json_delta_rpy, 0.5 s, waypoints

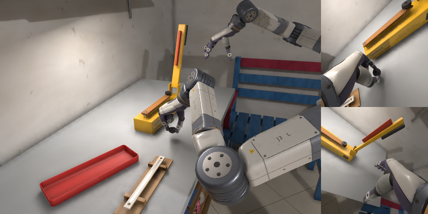R 545 -272 222, 0 0 -100, 100 0 0, 96, tips 15 -12 123, 21 106 124, 4 106 125, -13 107 122, -28 104 102. L 578 134 43, 0 0 -100, -100 -3 0, 12, tips 16 -27 124, 15 -64 126, 6 -45 63, -10 -43 56, -22 -42 51. Base. Camera 225 806 475, 46 -78 -41, -87 -50 -3

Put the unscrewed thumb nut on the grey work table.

{"right": {"position": {"x": 0.1, "y": -0.1, "z": -0.2}}, "left": {"position": {"x": -0.2, "y": 0.0, "z": -27.4}, "rotation": {"roll": -0.1, "pitch": 0.4, "yaw": -0.1}, "grip": 0.00, "thumb": {"thumb_x": 1.4, "thumb_y": -13.8, "thumb_z": -3.8}, "index": {"index_x": 2.6, "index_y": 14.2, "index_z": -4.3}, "middle": {"middle_x": 0.0, "middle_y": -0.2, "middle_z": 0.2}, "ring": {"ring_x": -0.1, "ring_y": 0.2, "ring_z": -0.2}, "little": {"little_x": 0.5, "little_y": 0.0, "little_z": 0.4}}}
